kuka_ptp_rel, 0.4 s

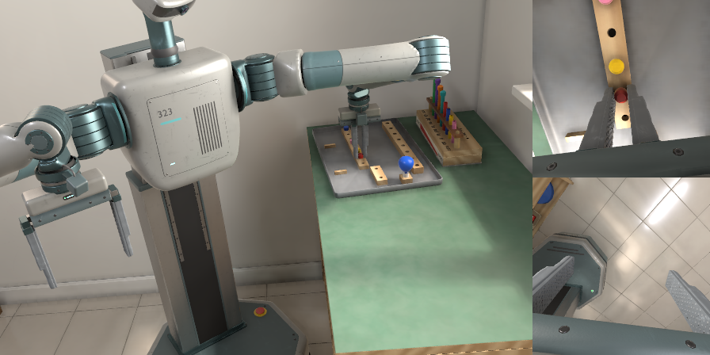R joints 101 69 -77 132 -71 105 -114, 413 -344 288, 0 0 -100, 0 -100 0, 128. L joints 96 47 111 131 104 68 -28, 32 605 33, 0 0 -100, 47 88 0, 18. Torso joints 672. Base. Camera 1252 -414 833, -78 42 -48, 52 84 -12

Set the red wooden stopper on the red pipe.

L: PTP_REL {A1 2.75, A2 -2.59, A3 -9.87, A4 0.13, A5 -7.40, A6 4.60, A7 3.97}
L: GRIP(0.0)
